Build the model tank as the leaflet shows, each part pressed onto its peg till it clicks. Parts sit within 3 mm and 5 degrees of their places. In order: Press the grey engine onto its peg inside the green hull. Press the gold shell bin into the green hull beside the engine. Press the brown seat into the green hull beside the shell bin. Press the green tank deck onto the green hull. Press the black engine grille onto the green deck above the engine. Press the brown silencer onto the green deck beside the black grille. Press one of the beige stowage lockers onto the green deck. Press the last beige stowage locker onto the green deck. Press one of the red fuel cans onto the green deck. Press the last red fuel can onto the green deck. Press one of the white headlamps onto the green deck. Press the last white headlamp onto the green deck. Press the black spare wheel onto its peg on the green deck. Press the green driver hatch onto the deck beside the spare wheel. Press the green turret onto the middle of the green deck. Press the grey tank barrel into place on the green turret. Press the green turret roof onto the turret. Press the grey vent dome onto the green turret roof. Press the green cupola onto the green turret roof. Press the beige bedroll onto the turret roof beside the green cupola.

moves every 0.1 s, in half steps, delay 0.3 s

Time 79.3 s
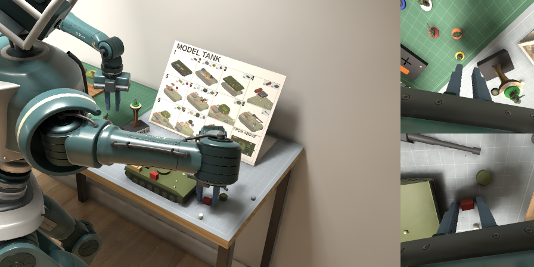C533 R514721496500600500593500464031e513633428 L436701582500600500600500498019e373634620

hold
hold
R499478502
R494452506500502500500
R486432515500504500500e498464503
R477426526500506500500
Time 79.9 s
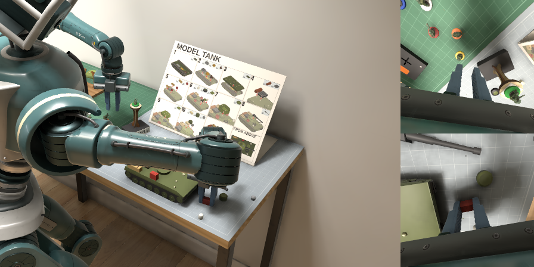C533 R514721495499600500593500464021e513632427 L436701582500600500600500498019e373634620

R462440542500508500500
R448460557500510500500
R434478572500512500500
R426492581500514500500e503488594
R432506575499514502500
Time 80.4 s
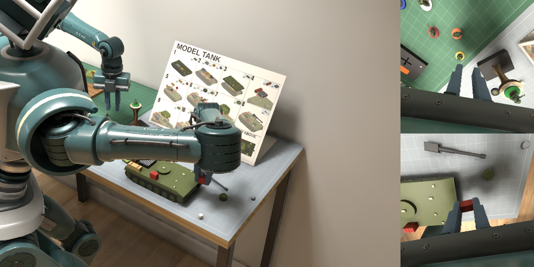C533 R507704503500600500591500459021e514624434 L436701582500600500600500498019e373634620

R444514564500512500500
R461518544500510500500
R475518525
R491512511
R498506503
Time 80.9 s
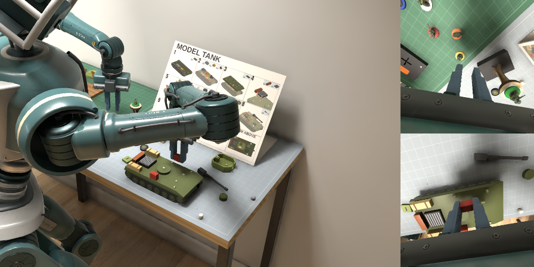C533 R489704522500600499586500448021e513624457 L436701582500600500600500498019e373634620

hold
hold
R500506500501502503500
R500512500502502504500
R501512498
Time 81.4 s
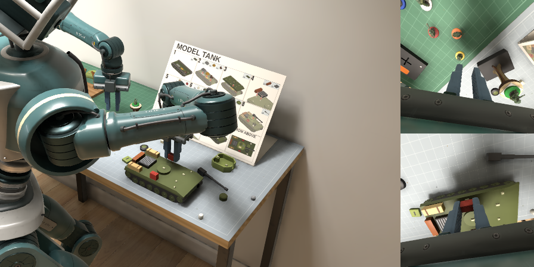C533 R487706524499600499585500447021e513625459 L436701582500600500600500498019e373634620

R501510498
R500510500
R500510500
R500512500
R500518500
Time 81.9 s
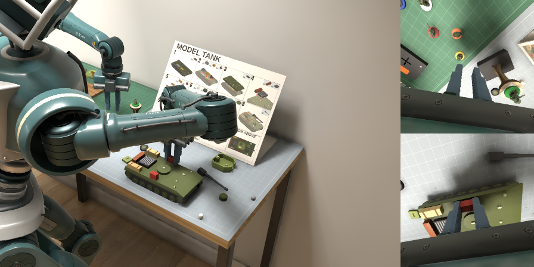C533 R487709524498600500584502446021e513627458 L436701582500600500600500498019e373634620

R500522500
R500524500
hold
hold
R500514500
R500504500
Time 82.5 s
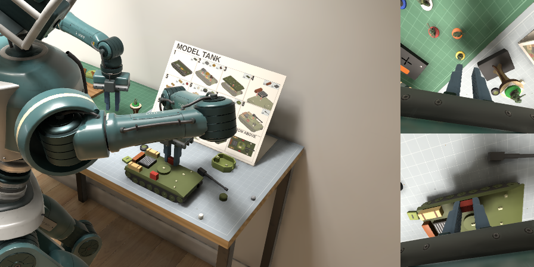C533 R487710524498600500584501446021e513628458 L436701582500600500600500498019e373634620

R500502500
hold
R500500500
hold
R500500500499500502510 L500500504500500500507
R500500500499500502505 L501502522
R500498500 L503506544500502500500
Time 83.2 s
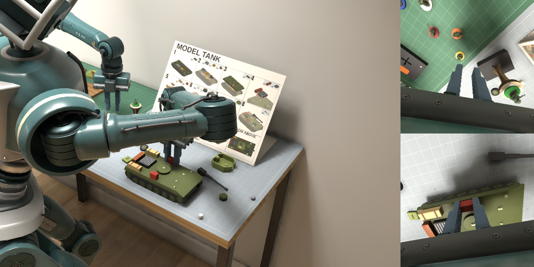C533 R487710524498600500584502446021e513628458 L436701582500600500600500498019e373634620

R500478500 L503510575
R502460497 L501512600500504500500
R511456483500504500500 L497512611
R524462465500508500500 L493512613501504498500
R542476437500514500500e503478427 L490512614501504498500
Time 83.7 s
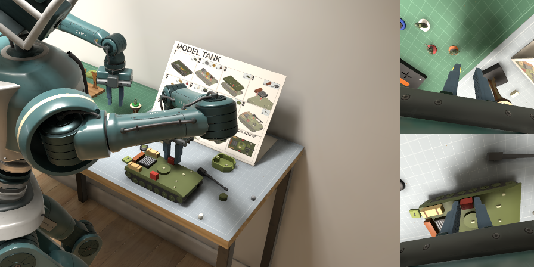C533 R487705524497600499584502446026e513626457 L437702598500600500600500496026e366635619

R557488416500520500500 L484514615500504500500
R565498404500524500500 L477514613502504501500
R567502400498524499500 L472514612503504499500
R569502401498524499500 L469512610501504498500
R569504401498524499500 L464512610500504500500
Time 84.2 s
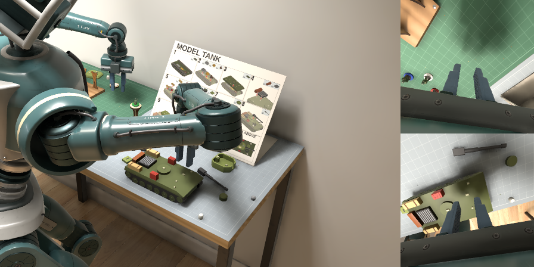C533 R500699505498600500575502434026e513622434 L433706630500600499600500493026e361636618

R567504400498524499500e467510406 L461512608502504501500e514496504
R567502400499524497500e461506415 L459512604503504499500
R569502401501524498500e461512426 L458510594503504499500
R568502403500524500500 L459512576502504501500
R561504411498520499500 L471508555
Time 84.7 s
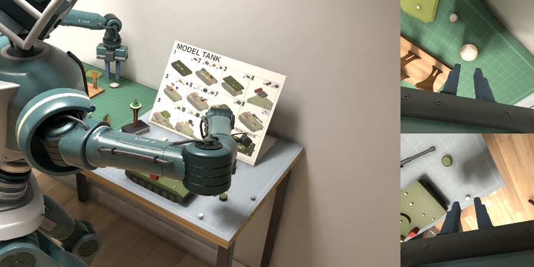C533 R519700478499600500558501418026e505625407 L422709660501600499599499489026e363636618

R548504426498516499500 L482504533
R535502448498512499500 L492502516
R523500467498508499500
R512500484
R505500496500502500500 L500500500
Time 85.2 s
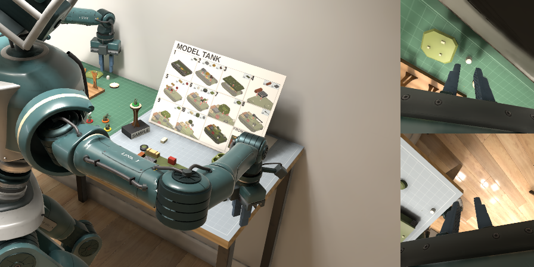C533 R535701457500600500542500409026e497629394 L415711674500600500599500487026e367637619

hold
R499500502
hold
hold
hold
